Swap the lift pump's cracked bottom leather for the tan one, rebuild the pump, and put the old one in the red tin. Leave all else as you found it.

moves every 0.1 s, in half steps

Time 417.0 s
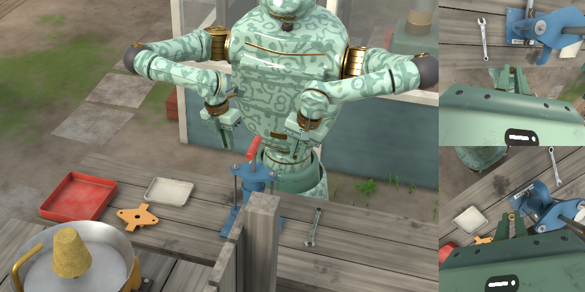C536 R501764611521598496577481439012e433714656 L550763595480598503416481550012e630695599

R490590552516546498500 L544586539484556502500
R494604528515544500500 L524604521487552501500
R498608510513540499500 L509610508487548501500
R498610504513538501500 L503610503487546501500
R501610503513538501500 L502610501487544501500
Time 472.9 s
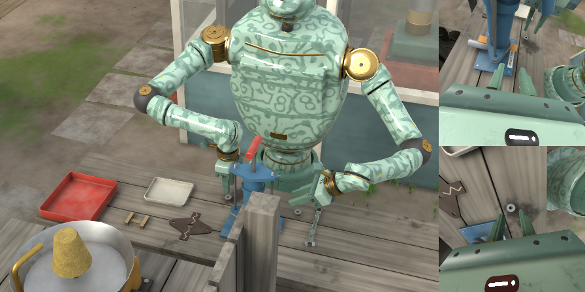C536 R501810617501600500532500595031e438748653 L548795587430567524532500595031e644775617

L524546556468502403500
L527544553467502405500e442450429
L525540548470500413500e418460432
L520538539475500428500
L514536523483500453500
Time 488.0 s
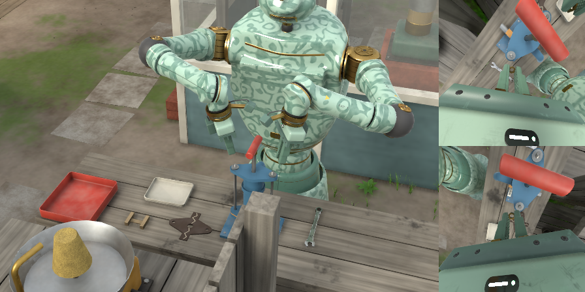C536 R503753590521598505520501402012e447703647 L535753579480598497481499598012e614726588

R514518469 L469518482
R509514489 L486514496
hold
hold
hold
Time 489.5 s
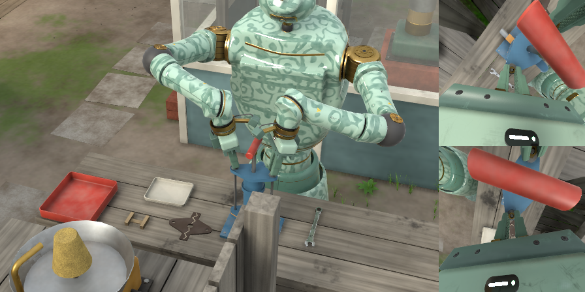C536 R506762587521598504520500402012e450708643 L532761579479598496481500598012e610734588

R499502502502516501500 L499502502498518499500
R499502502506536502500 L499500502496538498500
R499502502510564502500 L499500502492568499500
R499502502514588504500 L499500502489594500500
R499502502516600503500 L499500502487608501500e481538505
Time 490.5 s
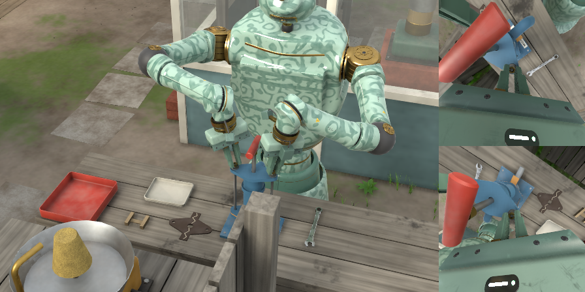C536 R506762587520598493407517467013e446710645 L532762578481598507596517523012e605741589

R499502502520602494500 L499500502478610510500e502504501
R499502502523602493500 L499500502478610510500e502506501
R499502502523602493500 L499500502478608510500e502504501
R499500502522602494500 L499500502478608510500e502502501
R499500502522602494500 L499500502481608509500e502502501
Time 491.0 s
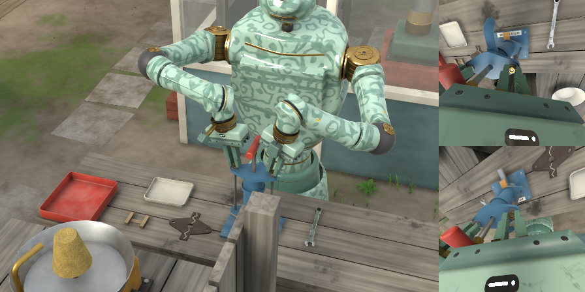C536 R506762587520598493420520556013e446712645 L532762578481598506570519431013e605742589

R499502502523602493500 L499500502481608509500e500500500
R499502502521602492500 L499500502478610510500e500504500
R499502502520600494500 L499500502479602508500e500506500
R499502502522600494500 L499500502487566505500
R499502502522602494500
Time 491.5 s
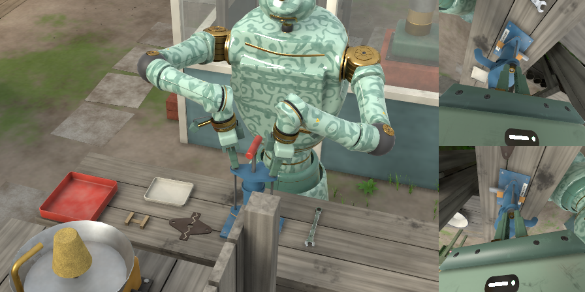C536 R506762587520598493497508600012e446714644 L532762578480598507500507400012e604742589

R499500502522602494500 L499498502
R499500502520594494500 L499496502
R499500502515560496500 L499494502
R499500502507524499500
R499496502
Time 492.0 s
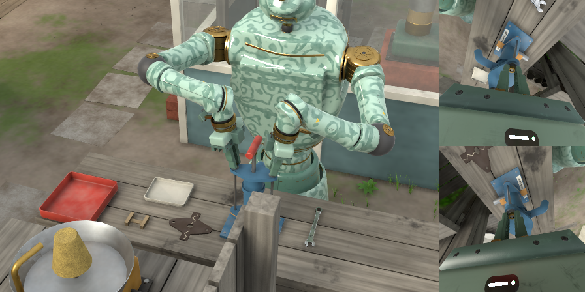C536 R506762587520598493549496587012e446716644 L532762578480598507500507400012e604742589

R499494502500500500500
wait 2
R499498502490452502510 L499500502510452498510
R499502502480402506500 L499504502518404493500
R501502503475380507500 L499504502524380491500
R502502501475378507500 L500502500524378491500
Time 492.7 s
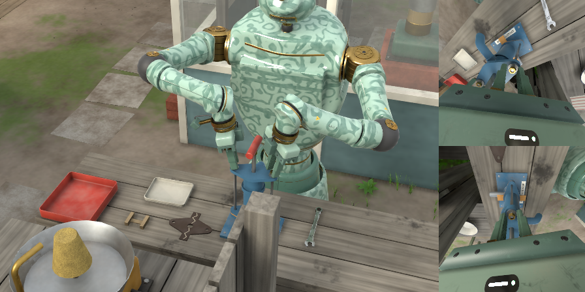C536 R506763587520598494497507600022e446714644 L531762579480598507551516416022e607737588

R502500501473378508500 L502500501524376491500
R502498501473378508500 L502498501524378491500
R499498502475378507500 L502498501524378491500
R499500502475378507500 L502498501524378491500e511468500
R500500500473378506500 L502498501524378491500
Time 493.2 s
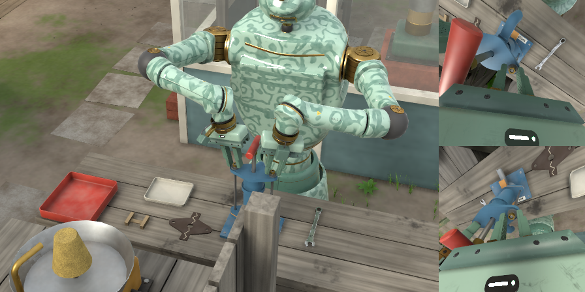C536 R506763587520598494411521540022e446712645 L531762579481598507598519512022e611727588

R500498500473378508500 L499498502524378491500
R501498503473378508500 L499498502524378491500
R501498503474378509500 L502498501524378491500
R499500502474378509500 L502498501524378491500
R500498500475378507500 L500498500524378491500
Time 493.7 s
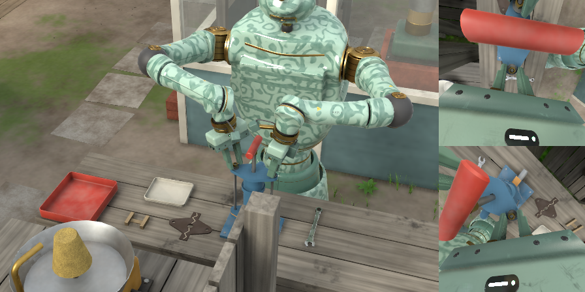C536 R506763587520598493425511435022e446710645 L532762579481598507533500594022e613717589

R502498501475378507500 L499498502524378491500
R502498501473378506500 L499498502524378491500
R499500502473378508500 L502498501524378491500
R499500502474378509500 L502498501524378491500
R501498503474378509500 L500498500523378493500
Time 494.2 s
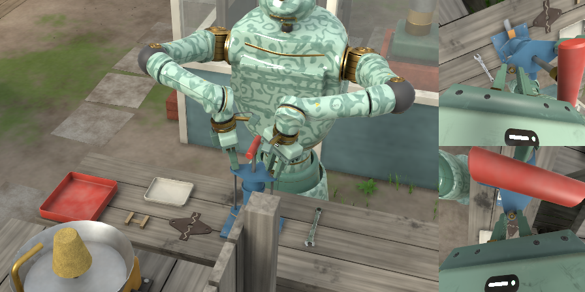C536 R506763587520598493524488404022e447708645 L531762579481598507431481570022e612706591

R502498501475378507500 L500498500523378493500
R500498500475378507500 L501498503524378491500
R500498500475386507500 L501498503524386491500e488454517
R499498502485426504500 L500498500515428496500
R499498502495470502478 L500498500505472498478
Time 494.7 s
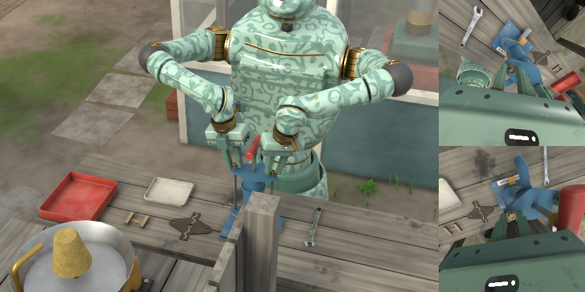C536 R506763587520598493592479468022e447707645 L531762579480598507404482480022e611696594

R502500501
hold
hold
R500500500500508500500 L500500500497508501500
R500500500510550498500 L499500502489548504500
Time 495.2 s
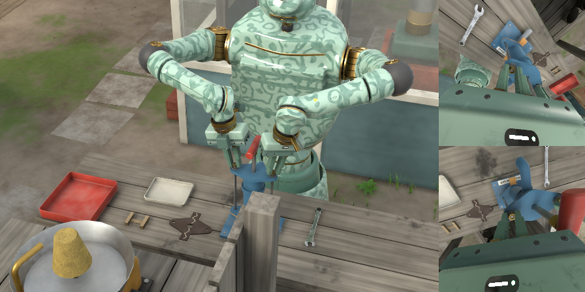C536 R506763587520598493591479466014e447707645 L531762579481598507403482483014e611696594

R500502500519594495500 L499500502482594507500
R500502500525616493500 L499502502478618510500
R500502500525620493500 L501502503477622512500
R500502500525622493500 L501502503476624511500
R499502502525624493500 L501502503476624509500
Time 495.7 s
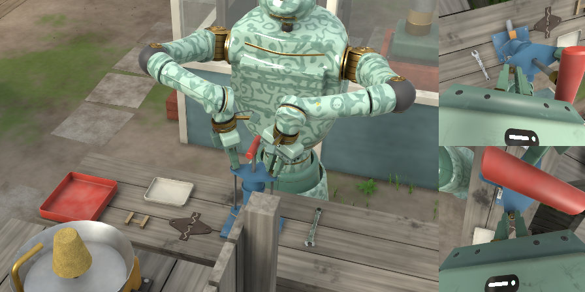C536 R506763587520598494514491401013e447708645 L531762579480598506440482578014e613707591

R499502502525624493500 L501504503477624507500
R499502502526622491500 L501504503477624507500e497536492
R499502502526622491500 L502504501476624509500
R499502502527622492500e500500500 L502504501476624509500
R499500502527622492500 L502504501476622509500
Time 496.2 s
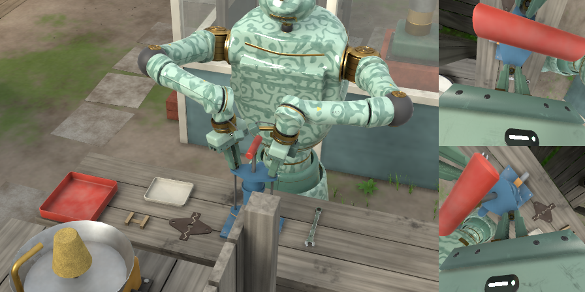C536 R506763587520598493419512443013e446710645 L531762579480598508543502590012e613717589

R499500502527622492500 L500502500474622510500
R499500502527622492500 L500502500474624510500
R499500502526622491500 L500502500474624510500
R499500502526622491500 L499502502476624511500
R499500502526622491500 L499502502476622511500
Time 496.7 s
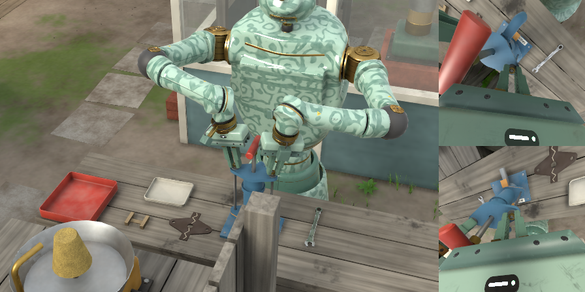C536 R506763587520598493415521549013e446711645 L531762579481598507598519501013e611727588

R499500502527622492500 L499502502476622511500
R499500502527624492500 L499502502476624511500
R499500502526622491500 L499502502476624511500
R499500502526622491500 L499500502476624511500
R499498502525622493500 L499500502477624512500
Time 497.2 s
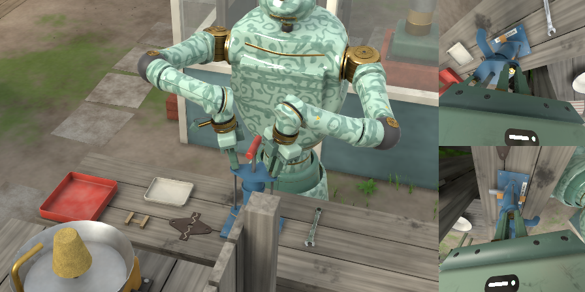C536 R506763587520598493507505600012e446714644 L532762579481598507543514411013e607737588

R499498502525616493500 L499500502478616510500
R499498502517574496500 L499500502486574507500
R499498502508530497500 L499500502494530504500
hold
hold
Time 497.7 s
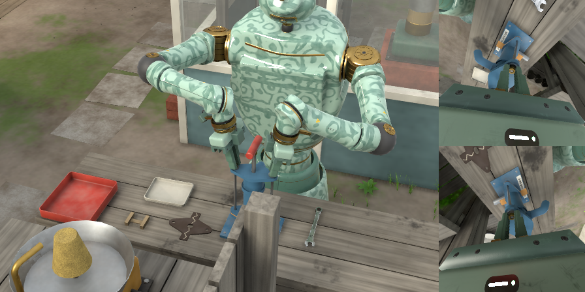C536 R506763587520598493550496587012e445716644 L532762579480598507500507400012e605742589

R499498502490450502510 L499500502511450496510e504492500
R499498502480402506500 L499500502518402493500
R501498503474378509500 L499498502524380491500
R502500501474378509500 L502498501524378491500
R502500501475378507500 L502498501526378491500
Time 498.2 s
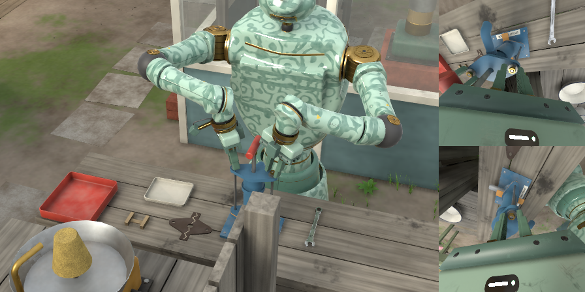C536 R506763587520598493465513593022e446713645 L531763579481598507577519439022e608735588

R500498500475378507500 L500498500524378491500
R500498500473378508500 L500498500524378491500
R501498503473378508500 L502498501524378491500
R501498503474378509500 L501498503524378491500
R500498500475378507500 L502498501524378491500
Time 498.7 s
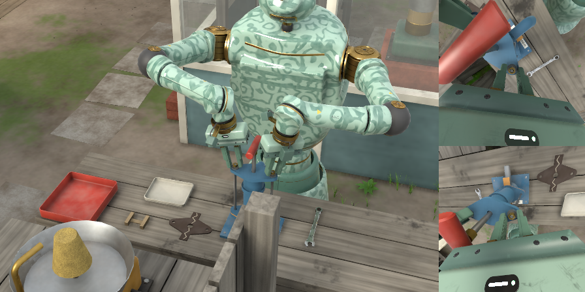C536 R506763587520598493402520507022e446711645 L531762579480598507589515544022e612724588

R500500500475378507500 L500498500524378491500
R499500502473378506500 L500498500524378491500
R501498503473378508500 L499498502524378491500
R501498503473378508500 L501498503524378491500
R502498501474378509500 L501498503524378491500
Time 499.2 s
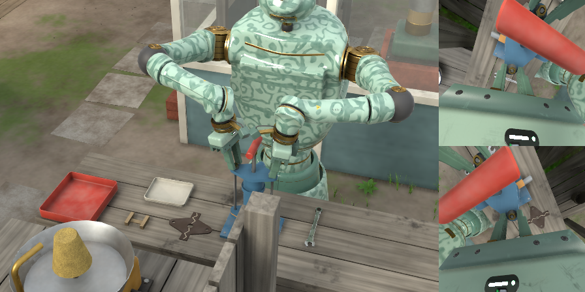C536 R506763587520598493450504414022e446709645 L531762579480598507501493600022e613714589

R500498500475378507500 L502498501524380491500
R500498500475378507500 L500498500524378491500
R499500502475378507500 L500498500524378491500
R499500502473378508500 L501498503524378491500
R500500500473378508500 L502498501523378493500
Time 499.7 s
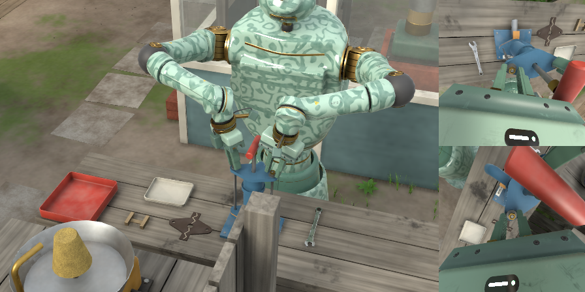C536 R506763587520598493554483417022e447708645 L531762579481598507412480543022e612703592

R502498501474378509500 L500498500523378493500
R501498503477386507500 L500498500523386493500
R501498503485426504500 L502498501516426494500
R499498502493470501478 L501498503505470498478
L499500502500496500500
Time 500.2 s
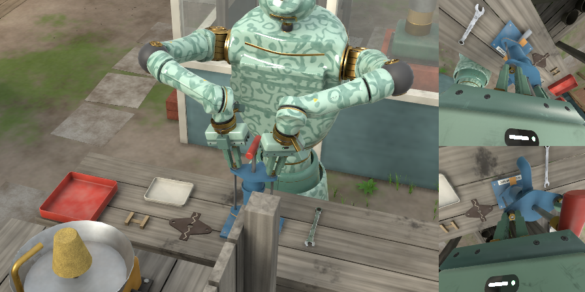C536 R506763587520598493593479471014e447707646 L531762579480598507404482477014e611696594

hold
hold
R500498500503508499500 L499500502499508502500
R500500500510548498500 L501500503491550505500
R500500500519594495500 L501502503482594507500
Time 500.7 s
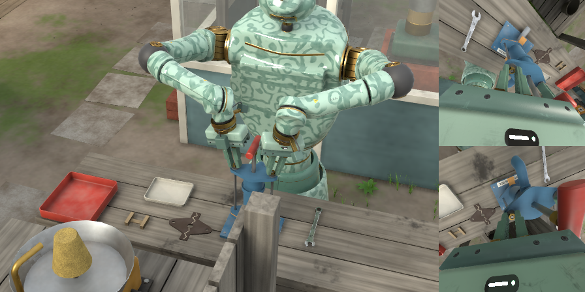C536 R506763587520598493584479450014e447707645 L531762579481598507402480501014e611698594

R500502500525618493500 L501502503476618509500
R500502500526622491500 L501502503476622509500
R499502502525622493500 L501504503476624509500e506544487
R499502502527624494500 L501504503476624509500
R499502502525622493500 L501504503476624509500
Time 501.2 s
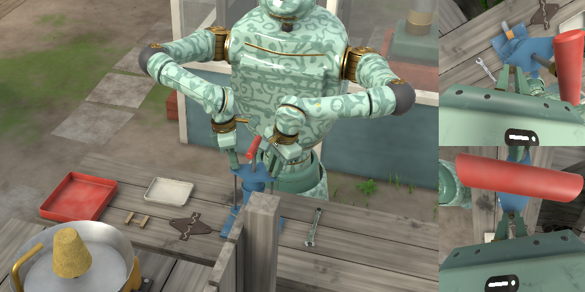C536 R506763587520598493491495401012e447708645 L531762579480598506458485589013e613709590

R499502502526622491500 L501504503477624507500
R499502502526622491500 L502504501477624507500
R499500502527624492500 L502504501476624509500
R499502502527622492500 L500504500476624511500
R499502502528622490500 L500504500474624510500
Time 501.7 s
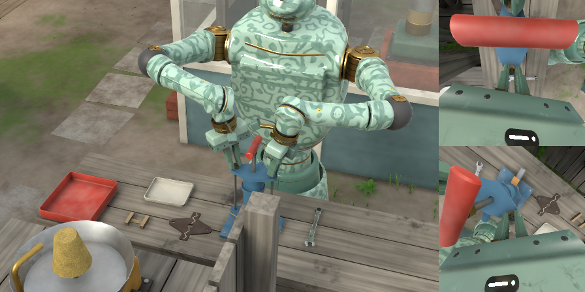C536 R506763587519598493409515463013e446710645 L531762579480598508561506579012e612720589

R499502502528622490500 L500504500474624510500
R499502502527624492500 L499502502474624510500
R500502500527622492500e500502500 L499502502474624510500
R500502500526622491500 L499502502476624511500
R499502502526622491500 L499502502476624511500
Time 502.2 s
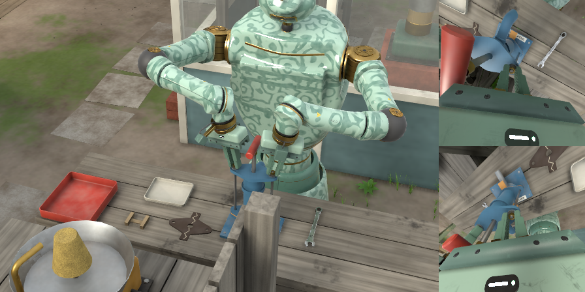C536 R506763587520598493428519567013e446711645 L531763579481598507596520479013e610730588

R499502502526624491500 L499502502476624511500
R499502502527622492500 L499502502476624511500
R499502502527622492500 L499500502476624511500
R499500502527622492500 L499500502477624512500
R499500502525614493500 L499500502478614510500
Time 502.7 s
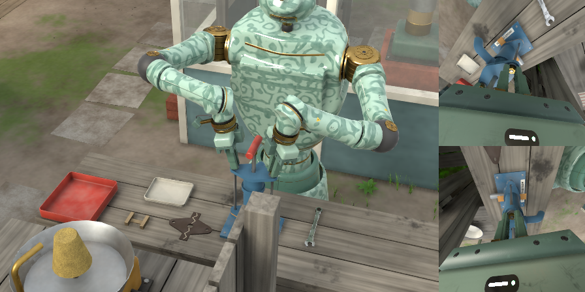C536 R506763587520598493528501596012e446714644 L532763579480598507522511403012e606739589

R499500502515574496500 L499500502486574507500
R501500503507530499500 L499500502495530502500
hold
hold
R502500501490450502510 L499500502510452498510
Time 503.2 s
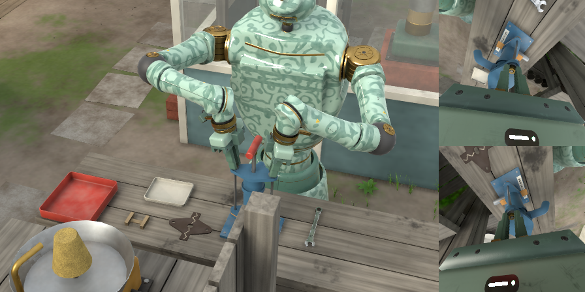C536 R506763587520598493547497588012e446715644 L532763579480598507502507400015e605742589

R502500501481402505507 L499500502518402493507
R499500502475380507500 L500498500524378491500e518464495
R499498502474380509500 L501498503524378491500
R499498502474378509500 L501498503524378491500
R500498500473376506500 L499498502524378491500
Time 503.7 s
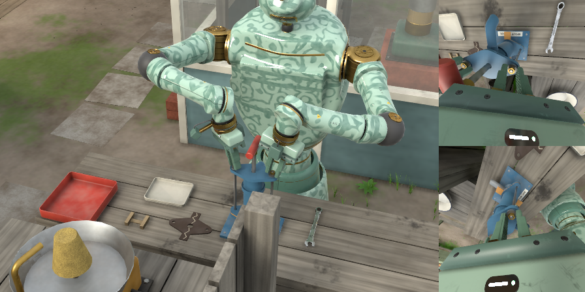C536 R506763587520598494445516582019e446713644 L532763579481598507588520458020e609733588

R500498500473376506500 L499498502526378491500
R500500500473378508500 L499498502524378491500
R502500501474378509500 L499498502524378491500
R501500503475378507500 L500498500524378491500
R500500500475378507500 L500498500524378491500
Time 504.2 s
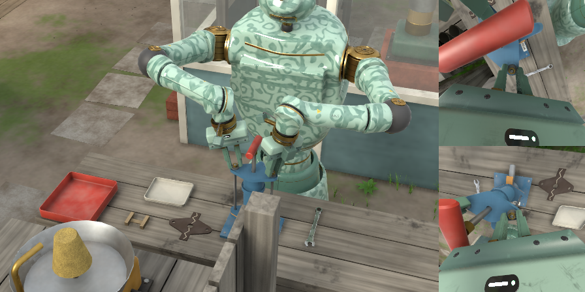C536 R506763588520598494403519485019e446710645 L531763579480598507577511563019e612722588

R500500500473378508500 L502498501524378491500
R500500500473378508500 L502498501524378491500
R499500502475378507500 L502500501524378491500
R500500500475378507500 L500498500524378491500
R502498501473378506500 L500498500524378491500
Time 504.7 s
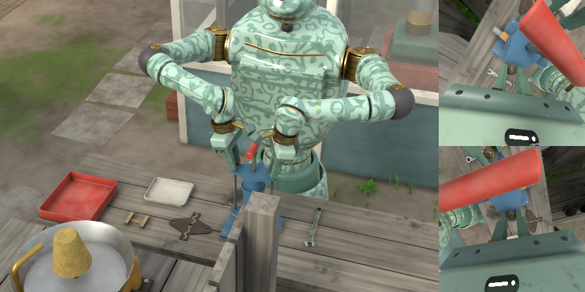C536 R506763587520598493470500405019e447709645 L531763579480598507479489597019e613712590

R501498503473378506500 L500498500524378491500
R501498503474378509500 L501498503524378491500
R500500500474378509500 L501498503524378491500
R500500500474378509500 L502498501524378491500
R500500500473378506500 L500498500524378491500
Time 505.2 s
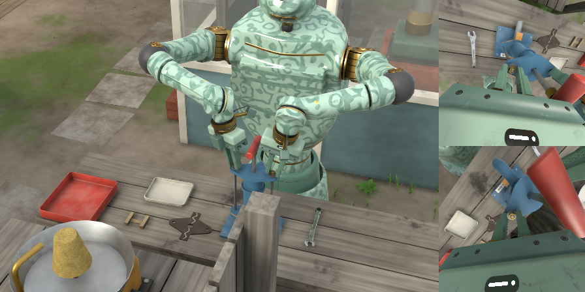C536 R506763587520598493571481432019e447707645 L532763579481598507405480522019e612702592

R502498501475386507500 L500498500523386493500
R502498501485426504500 L500498500515426496500
R502498501495470502481 L502498501505472498481
L502500501500496500500
hold
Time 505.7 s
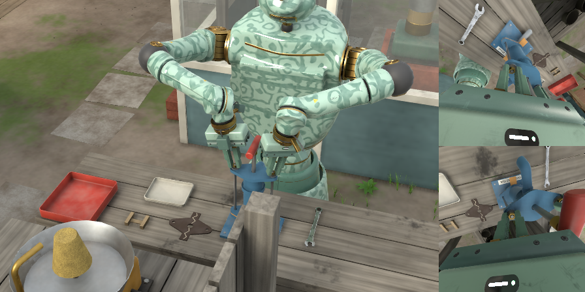C536 R506763587520598494593479471014e447707645 L531763579480598507404482477014e611696594

hold
R501500503501510498500 L500500500497510501500
R501500503510550498500 L499500502489550504500
R501502503520592494500 L499502502482594507500
R501502503526616491500 L501502503478616510500e508538486
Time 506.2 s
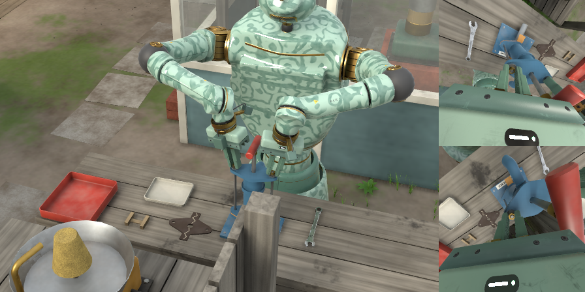C536 R506763587520598493571481433013e447707645 L531763579481598507405480522014e611700593

R501502503526622491500 L501504503478622510500
R501502503526624491500 L501504503476624509500
R501502503526624491500 L501504503476624509500
R502502501527624492500 L501504503476624509500
R502502501527622492500 L502504501476624509500
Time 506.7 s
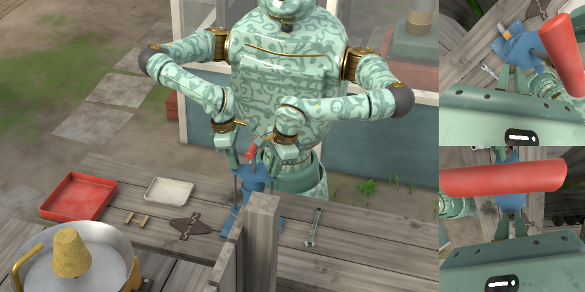C536 R506763587520598493470499404012e446709645 L531763579480598507479489597012e613711590

R502502501527624492500 L502504501476624509500
R502502501526624491500 L502504501476622509500
R500502500526624491500 L500504500476622509500
R499502502527622492500e500502500 L500502500476624509500
R500502500528622490500 L500502500474624510500
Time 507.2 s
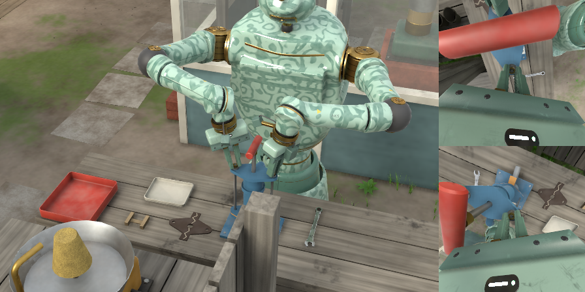C536 R506763587519598493403518483013e446710645 L531763579481598508577510563012e612721588

R500502500526624490500 L500502500473624512500
R500502500526624491500 L500502500476622511500
R500504500526624491500 L500502500476622511500
R500504500527624492500 L499502502476624511500
R500502500527624492500 L499502502476624511500
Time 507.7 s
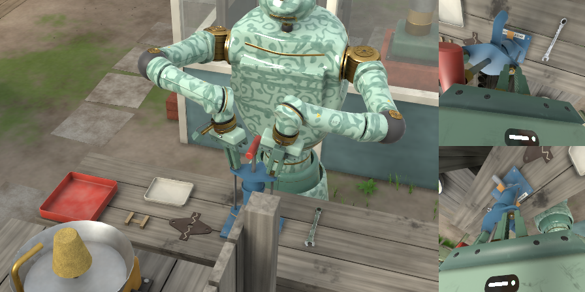C536 R506763587520598493445517582013e446712645 L532763579481598507589520458013e610731588

R499502502526622491500 L499502502476624511500
R499502502526622491500 L499500502477624512500
R499502502526624491500 L499500502477624512500
R499500502525616493500 L499500502478616510500
R499500502517574496500 L499500502486576507500
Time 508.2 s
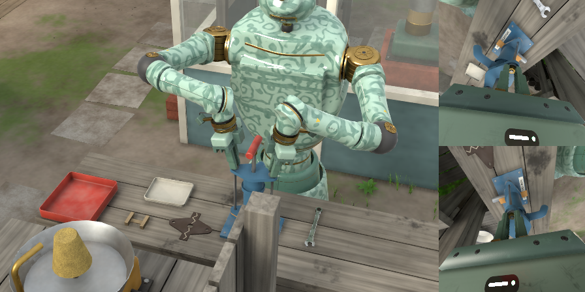C536 R506763587520598492544498590012e445715644 L532763579481598507506508400012e606741589

R501500503508530497500 L499500502494530504500
R501500503503506499500 L499500502499506502500
hold
hold
R499500502490450502510 L499500502511450496510
R499500502480402506507 L499500502518402493507
